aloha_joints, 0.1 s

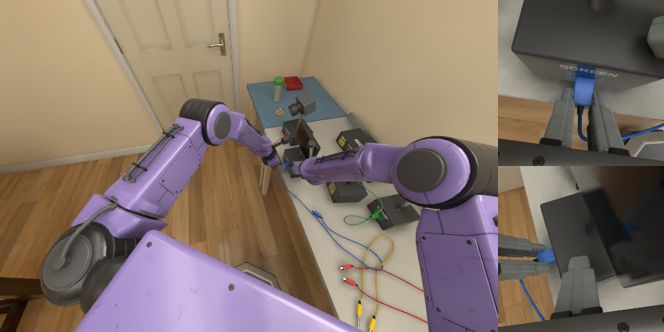R joints 117 -14 19 87 31 19 127, 621 -5 93, 64 21 -74, 41 -91 9, 0. L joints 104 -3 10 70 60 -25 85, 631 71 34, 31 -47 -83, -82 -57 1, 20. Torso joints 825. Base. Camera 116 30 711, 54 22 -81, 38 -92 0
[1.815, -0.044, 0.182, 1.218, 1.056, -0.429, 1.486, 0.21, 2.035, -0.239, 0.334, 1.521, 0.535, 0.336, 2.224, 0.00, 0.825, 0.000, 0.000, 0.000]

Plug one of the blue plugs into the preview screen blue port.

[1.811, -0.023, 0.200, 1.222, 1.057, -0.429, 1.454, 0.35, 2.048, -0.241, 0.335, 1.529, 0.552, 0.325, 2.223, 0.00, 0.824, 0.000, 0.000, -0.001]
